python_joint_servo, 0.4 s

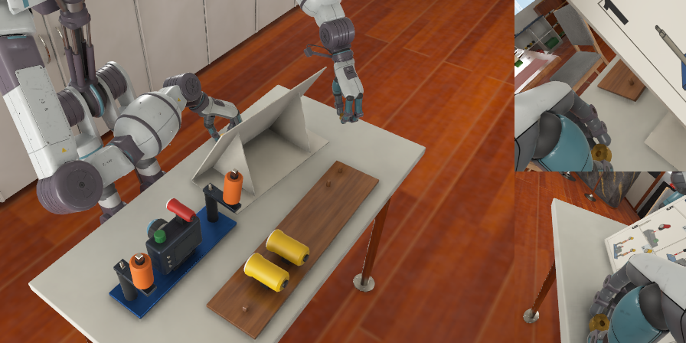R joints 48 19 -97 118 8 -69 50, 284 211 20, 0 -1 -100, 57 82 0, 18, tips 22 40 152, 34 78 154, 9 78 153. L joints 78 78 -104 100 77 -19 1, 571 468 80, 1 0 -100, -89 45 -1, 19, tips 21 -37 153, 34 -76 154, 9 -78 154. Torso joints 557. Base. Camera 1124 -718 1080, -43 57 -70, 80 60 0
right.servo_j([0.829, 0.331, -1.690, 2.066, 0.142, -1.199, 0.869])
right.gripper.move(0.018)
right.move_thumb(0.022, 0.040, 0.152)
right.move_index(0.034, 0.078, 0.154)
right.move_middle(0.009, 0.078, 0.153)
left.servo_j([1.360, 1.358, -1.820, 1.751, 1.339, -0.332, 0.018])
left.gripper.move(0.019)
left.move_thumb(0.021, -0.037, 0.153)
left.move_index(0.034, -0.076, 0.154)
left.move_middle(0.009, -0.078, 0.154)
torso.move(0.557)
base.move(0.000, 0.000, 0.000)

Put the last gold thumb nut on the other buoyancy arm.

right.servo_j([0.832, 0.332, -1.686, 2.077, 0.145, -1.209, 0.868])
right.gripper.move(0.003)
right.move_thumb(0.023, 0.058, 0.146)
right.move_index(0.032, 0.068, 0.151)
right.move_middle(0.009, 0.069, 0.149)
left.servo_j([1.503, 1.363, -1.779, 1.842, 1.425, -0.515, -0.039])
left.gripper.move(0.004)
left.move_thumb(0.022, -0.049, 0.149)
left.move_index(0.033, -0.072, 0.152)
left.move_middle(0.009, -0.071, 0.151)
